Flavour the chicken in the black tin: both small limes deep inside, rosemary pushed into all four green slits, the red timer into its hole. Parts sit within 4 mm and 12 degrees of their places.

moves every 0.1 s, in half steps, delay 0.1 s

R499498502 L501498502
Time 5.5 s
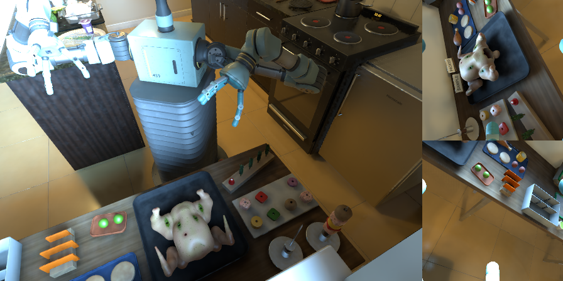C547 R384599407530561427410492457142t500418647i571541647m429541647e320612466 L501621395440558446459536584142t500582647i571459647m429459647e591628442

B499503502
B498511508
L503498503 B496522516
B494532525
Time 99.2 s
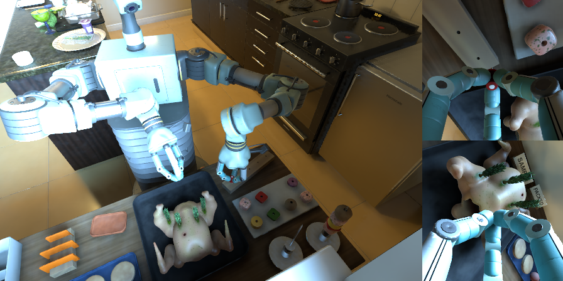C547 R473649352541562433443460428000t500494647i507504647m493504647e390594359 L515664359497600494561497421007t500510646i510494646m488493646e564621412

L464426395499532498500t500488494
Rt500504497 L452430396499532498500i485508491m515509491
Rm506497497 L441434399499532498500t500487493i484509490m516510490
L429440403496534499500t500486492i483509489m517511489
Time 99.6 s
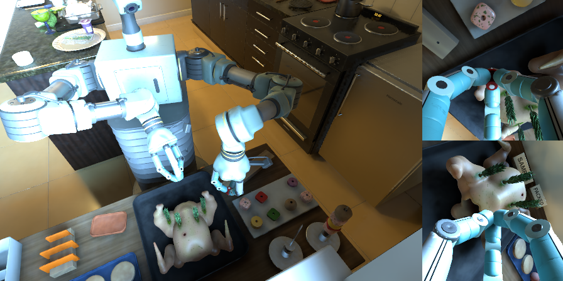C547 R473649352541562433443460428000t500494647i507504647m493504647e390594359 L511652340497600494545496411007t500510646i510494646m488493646e552610399

L419446409496534499500i483510489
Ri494497497 L408454416496534499500
L397462427499532498500
L394484441499530498500
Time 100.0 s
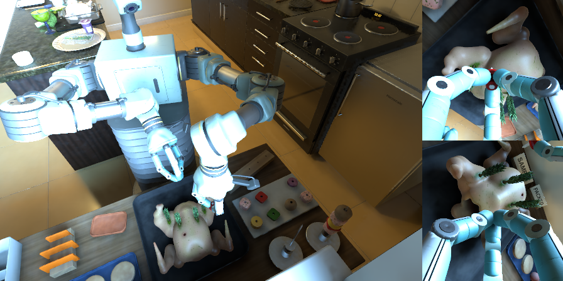C547 R473649352541562433443460428000t500493647i506504647m493504647e390594359 L498643324496600494526495404007t500510646i510494646m488493646e535601386

L404516459499526498500
L428542474498518499500
L460558488
L485550495
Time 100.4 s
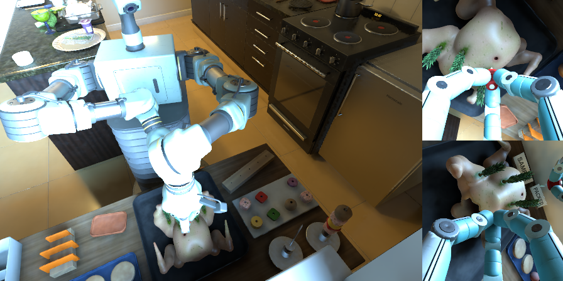C547 R473649352541562433443461428000t500493647i506504647m493504647e390594359 L481644315497600495510495401007t500510646i510494646m488493646e518600378

L498530501
hold
hold
hold
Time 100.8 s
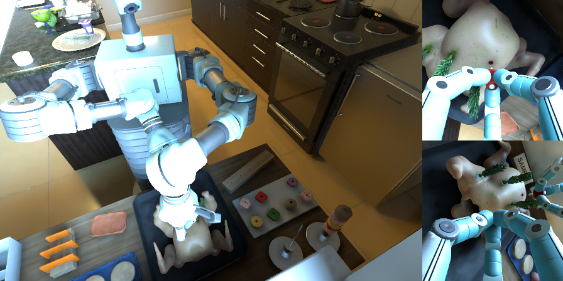C547 R473649352541562433443460428000t500493647i506504647m493504647e390594359 L480651314496600494509495401007t500510646i510494646m488493646e517604377

hold
hold
R504506478505500504500e494500500 L499506504
R513516456510502507500t500504498e493510496 L499514504
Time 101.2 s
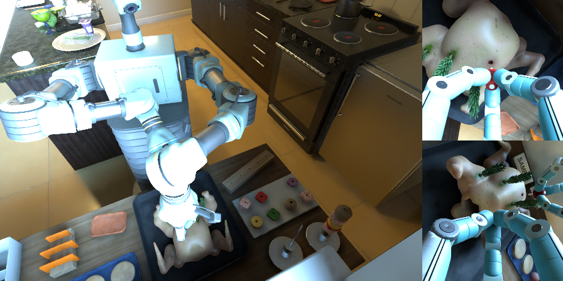C547 R473649352541562433443461428000t500493647i506504647m493504647e390594359 L480651314496600494509494401007t500510646i510494646m488493646e518604377

R520526427519502512500e492526491 L499520502
R526534414523502513500i495497497e495540488 L500520500
R521538423520500510500 L500516500
R514540448 L499510502
